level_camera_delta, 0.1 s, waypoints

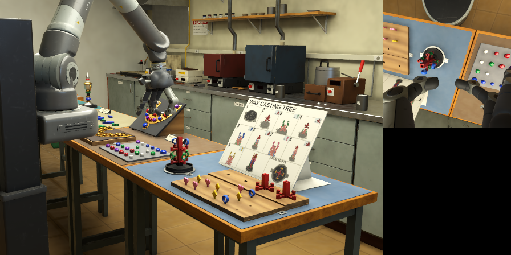R -110 285 1766, 10 99 -8, -66 12 74, 33, tips 0 -29 158, 30 125 157, 0 27 160, -30 124 157. Base. Camera 480, 0 19 98, 100 -1 0

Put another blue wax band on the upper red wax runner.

R499497501505508504499t500500500i500500500m500500500r500500500 B500500499
